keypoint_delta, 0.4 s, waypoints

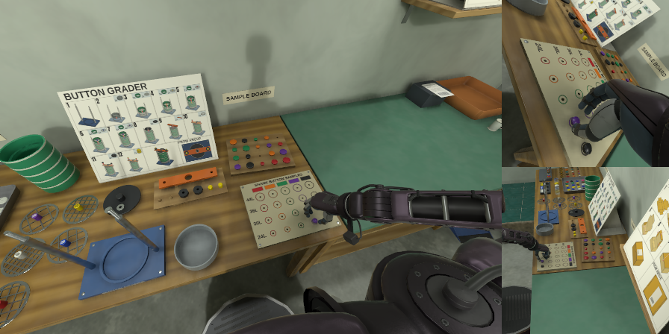R 187 548 255, 0 100 0, -72 0 69, 24, tips 13 21 104, 20 58 105, 5 57 105, -9 34 54, -19 33 48. Base. Head -20 51. Camera 582, 0 78 63, 100 0 0

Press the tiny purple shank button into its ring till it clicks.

R491510513497500504504499498t500500500i500500500m500500500r500500502l501500501 E501500
